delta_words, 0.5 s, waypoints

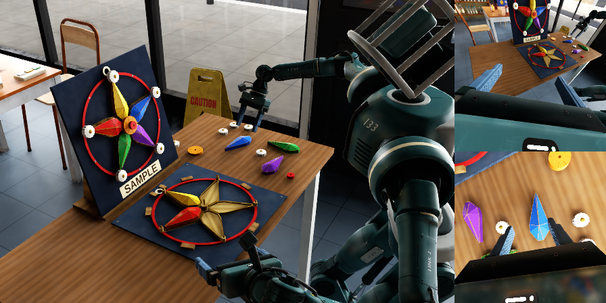R 61 892 1621, -34 87 -37, -74 0 68, 69. L -8 685 703, -42 36 84, 91 13 40, 110. Base. Camera 975, -1 53 85, 100 1 0

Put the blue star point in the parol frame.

R left 3 down 29 away 20 cw 6 L right 0 B500500500
